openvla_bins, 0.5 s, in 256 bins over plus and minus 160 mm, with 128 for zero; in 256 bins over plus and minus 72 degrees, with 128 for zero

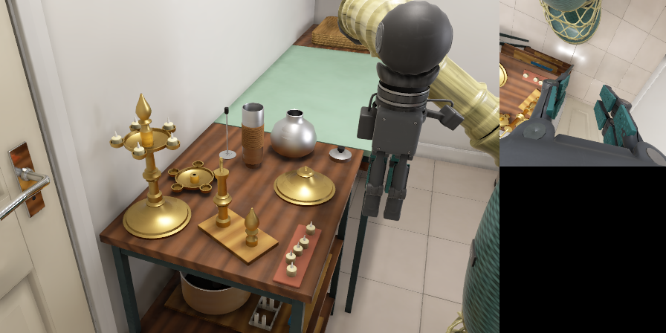R 197 41 674, 0 85 53, -26 51 -82, 55. Camera 727, 0 -85 -53

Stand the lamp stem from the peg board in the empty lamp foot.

70 101 201 128 117 121 121
